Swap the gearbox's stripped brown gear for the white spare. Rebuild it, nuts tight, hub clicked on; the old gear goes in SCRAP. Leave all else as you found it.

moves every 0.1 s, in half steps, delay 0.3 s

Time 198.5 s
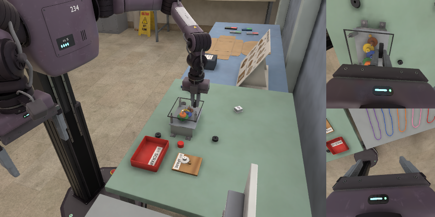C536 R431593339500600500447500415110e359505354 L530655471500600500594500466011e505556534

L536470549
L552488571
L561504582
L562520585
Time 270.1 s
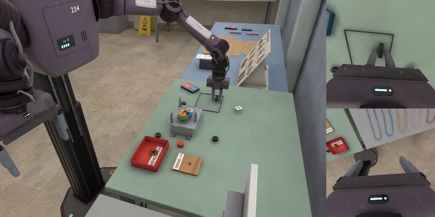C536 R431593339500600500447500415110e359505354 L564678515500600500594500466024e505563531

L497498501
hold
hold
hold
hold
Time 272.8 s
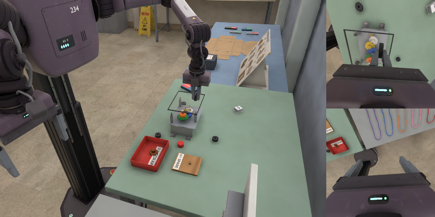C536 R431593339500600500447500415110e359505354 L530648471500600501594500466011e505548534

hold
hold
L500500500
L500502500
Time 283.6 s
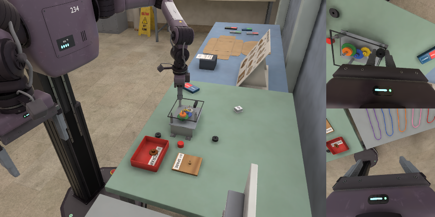C536 R431593339500600500447500415110e359505354 L514654487500600500510500599025e496553552

L497500501500596500500
L497500501500614500500e505492494
L497500501500616500500
L497500501500616500500
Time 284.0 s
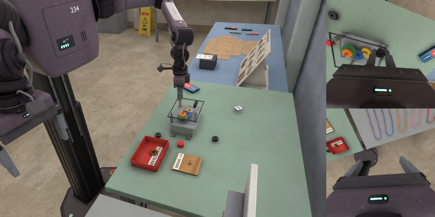C536 R431593339500600500447500415110e359505354 L514655487500600500524500597025e496553552

L497500501500616500500
L497500501500614500500e506492492
L497500501500614500500
L497500501500616500500
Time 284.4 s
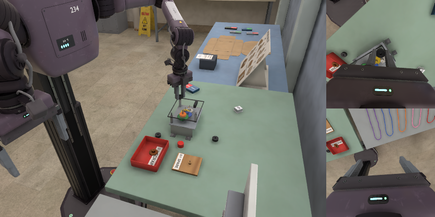C536 R431593339500600500447500415110e359505354 L514655487500600500590500544025e496552551

L497500501500616500500
L497500501500616500500e506492492
L497500501500616500500
L497500501500616500500
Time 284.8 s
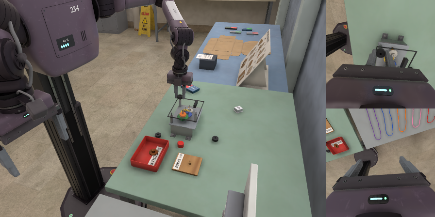C536 R431593339500600500447500415110e359505354 L514655487500600500592500460025e497551550

L497500501500616500500e505494494
L497500501500614500500
L498500499500614500500
L498500499500616500500
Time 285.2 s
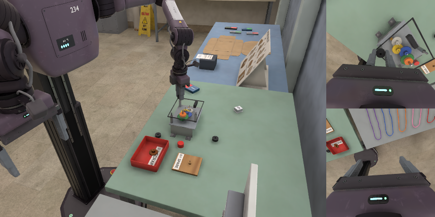C536 R431593339500600500447500415110e359505354 L513655487500600500528500404025e497550550

L498500499500616500500
L498500499500616500500
L498500499500616500500
L498500499500616500500e502506501
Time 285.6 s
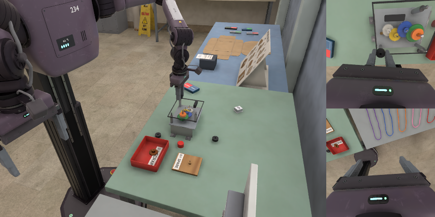C536 R431593339500600500447500415110e359505354 L513655487500600500445500416025e498549549

L498500499500616500500
L498500499500616500500
L498500499500606500510
L498500499500566500509
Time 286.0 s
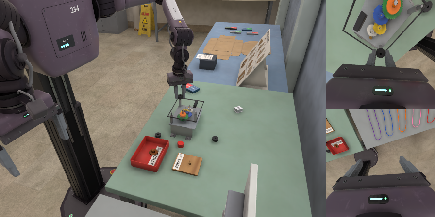C536 R431593339500600500447500415110e359506354 L514655487500600500401500489025e497549550

R497500501 L496500498500524500500
hold
hold
L499498502
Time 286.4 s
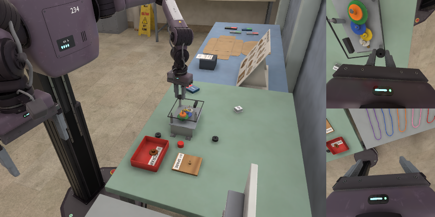C536 R431593339500600500447500415110e359506354 L514655487500600500418500557025e497549550

L499498502500492500500
L499498502500452500500e503500495
L499500502500408500500
L499500502500388500500
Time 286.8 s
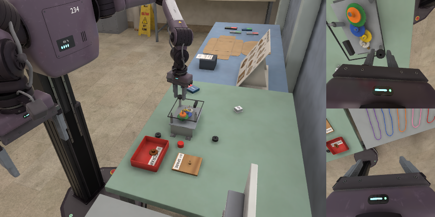C536 R431593339500600500447500415110e359506354 L513655487500600500419500559034e498549549

Re507500499 L498500504500384500500e500504500
L497498501500384500500
L498498499500384500500
L497498501500386500500
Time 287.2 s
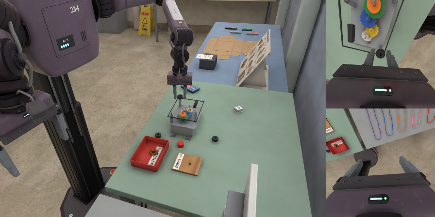C536 R431593339500600500447500415110e359505354 L513655487500600500400500505034e497550550

L499498502501386498500
L498500504501384498500e502504496
L499500502500384500500
L498498499498386499500
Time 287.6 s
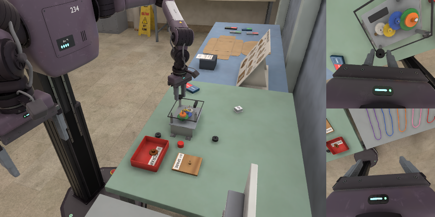C536 R431593339500600500447500415110e359505354 L513655487500600500432500427034e497551550

L497498501500386500500
L497498501500384500500e503504495
L497500501500384500500
L497500501500386500500
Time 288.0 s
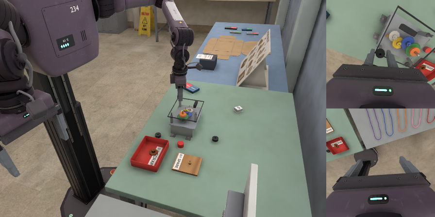C536 R431593339500600500447500415110e359505354 L514655487500600500512500401034e496552551

L499500502500386500500
L499498502500384500500e502504496
L497498501500384500500
L498498499500384500500
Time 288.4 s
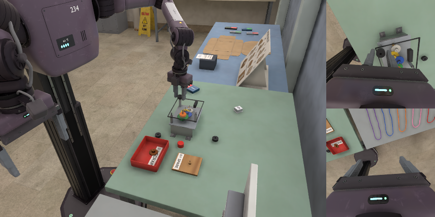C536 R431593339500600500447500415110e359505354 L513655487500600500584500446034e496554551

L497498501500386500500
L499498502500386500500e503502495
L499500502500384500500
L499500502500384500500
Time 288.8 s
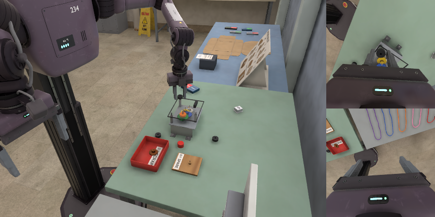C536 R431593339500600500447500415110e359505354 L513655487500600500595500530034e496555552

L496500503500394500466
L497498501500434500500
L497498501500476500500
hold
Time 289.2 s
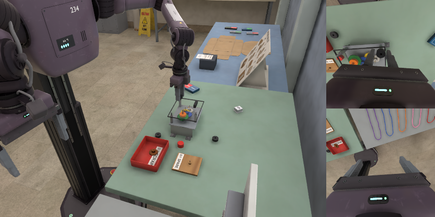C536 R431593339500600500447500415110e359505354 L513655487500600500539500592034e495556552

hold
hold
hold
hold
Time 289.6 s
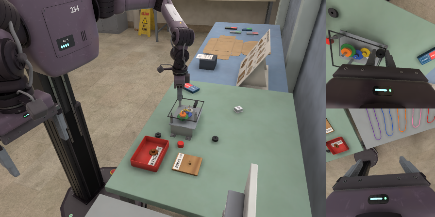C536 R431593339500600500447500415110e359505354 L513655487500600500510500600025e495556552

L498498499500548500500e506494492
L498500499500598500500
L498500499500614500500
L498498499500614500500
L498498499500616500500e504492496
L498500499500616500500
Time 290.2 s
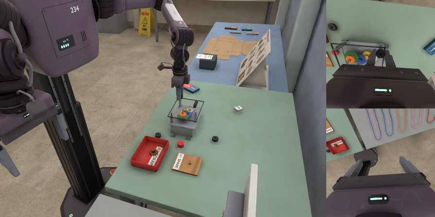C536 R431593339500600500447500415110e359506354 L513655487500600500544500590025e495555552

L498500499500616500500
L498500499500616500500
L498500499500616500500e506492492
L496498498500616500500
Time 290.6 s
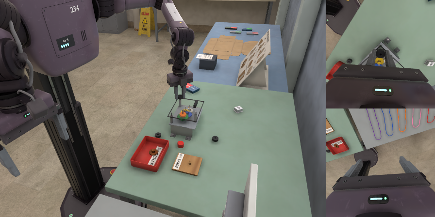C536 R431593339500600500447500415110e359505354 L514655487500600500597500524025e496554552

L496498498500616500500
L496500498500614500500
L496500498500614500500
L496500500500616500500e506490492
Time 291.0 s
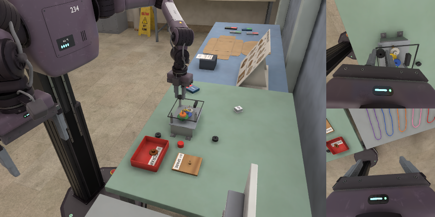C536 R431593339500600500447500415110e359506354 L514655487500600500581500441025e496553551

L496500500500616500500
L496500500500616500500
L496500500500616500500
L496498500500616500500
